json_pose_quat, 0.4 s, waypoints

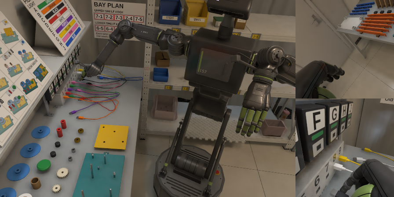R 144 -803 49, 14 -52 -84, -89 -44 12, 2, tips 20 35 125, 16 58 125, 7 45 62, -10 43 56, -22 42 51. L 461 177 372, 0 0 -100, -100 0 0, 96, tips 15 12 123, 21 -106 124, 4 -106 125, -13 -107 122, -28 -104 102. Base. Camera 1153 124 889, -73 -32 -60, -44 90 6
{"right": {"position": [0.144, -0.803, 0.049], "rotation": [0.193, 0.823, -0.494, 0.202], "gripper": 0.002, "thumb": [0.020, 0.035, 0.125], "index": [0.016, 0.058, 0.125], "middle": [0.007, 0.045, 0.062], "ring": [-0.010, 0.043, 0.056], "little": [-0.022, 0.042, 0.051]}, "left": {"position": [0.461, 0.177, 0.372], "rotation": [0.001, 0.707, -0.707, -0.001], "gripper": 0.096, "thumb": [0.015, 0.012, 0.123], "index": [0.021, -0.106, 0.124], "middle": [0.004, -0.106, 0.125], "ring": [-0.013, -0.107, 0.122], "little": [-0.028, -0.104, 0.102]}, "base": [0.000, 0.000, 0.000]}

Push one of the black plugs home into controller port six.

{"right": {"position": [0.113, -0.740, 0.047], "rotation": [0.189, 0.852, -0.447, 0.196], "gripper": 0.000, "thumb": [0.018, 0.055, 0.118], "index": [0.020, 0.038, 0.117], "ring": [-0.010, 0.044, 0.055]}, "left": {"position": [0.460, 0.177, 0.373]}}
